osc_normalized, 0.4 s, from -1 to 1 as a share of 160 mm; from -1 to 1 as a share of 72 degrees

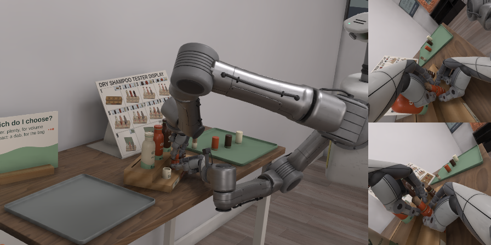R 627 27 881, 96 5 -26, 5 -100 0, 11, tips 15 31 133, 17 69 135, 7 48 68, -11 46 60. L 631 31 917, 28 -7 -96, -6 99 -9, 16, tips 16 -36 133, 26 -69 135, 7 -67 134, -11 -46 61. Base. Camera -22 1462 1497, 39 -88 -28, -90 -42 7

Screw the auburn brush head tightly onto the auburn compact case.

[-0.001, -0.002, 0.001, 0.000, 0.000, 0.000, 1.00, 0.000, 0.000, 0.000, 0.000, 0.000, 0.000, 0.000, 0.000, 0.000, 0.000, 0.000, 0.000, -0.010, -0.013, -0.005, 0.000, 0.001, 0.083, 0.45, -0.007, 0.038, 0.006, -0.004, -0.030, -0.001, 0.000, -0.049, 0.008, 0.000, 0.004, 0.038, 0.000, 0.000, 0.000]
